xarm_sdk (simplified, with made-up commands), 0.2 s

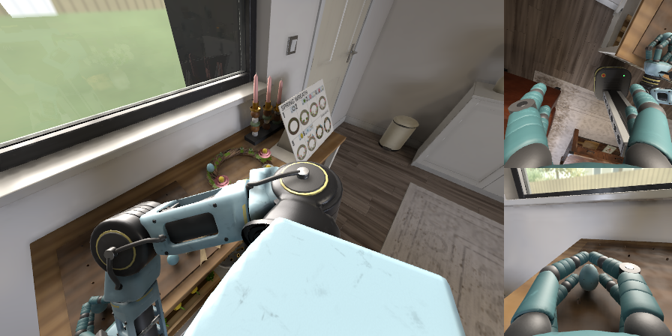R 453 23 48, 99 -15 -2, -15 -99 0, 0, tips 19 -5 130, 19 8 130, -19 23 131, -19 -21 131. L 345 307 282, 0 0 -100, 0 -100 0, 112, tips 19 66 131, 19 -66 131, -19 -66 131, -19 66 131. Base. Head -67 45. Camera 85 -72 581, 27 -65 -71, -92 -39 0
right.set_servo_cartesian([452.8, 22.8, 48.1, -178.0, -89.1, -10.4])
right.set_gripper_position(0)
right.move_thumb(18.9, -5.3, 130.3)
right.move_index(18.6, 7.9, 130.3)
right.move_middle(-18.6, 23.1, 131.0)
right.move_ring(-18.6, -21.0, 130.8)
left.set_servo_cartesian([345.3, 307.4, 282.1, 180.0, 0.1, 0.0])
left.set_gripper_position(850)
left.move_thumb(18.6, 66.1, 131.0)
left.move_index(18.6, -66.1, 131.0)
left.move_middle(-18.6, -66.1, 131.0)
left.move_ring(-18.6, 66.1, 131.0)
base.move(0.0, 0.0, 0.0)
head.move(-66.9, 45.3)

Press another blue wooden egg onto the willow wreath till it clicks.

right.set_servo_cartesian([453.0, 22.5, 45.4, -178.5, -88.9, -9.8])
right.move_thumb(19.0, -3.8, 129.7)
right.move_index(18.6, 4.4, 128.8)
right.move_middle(-18.6, 18.5, 129.8)
right.move_ring(-18.6, -16.5, 129.5)
left.set_servo_cartesian([345.4, 307.4, 282.1, 179.9, 0.1, 0.0])
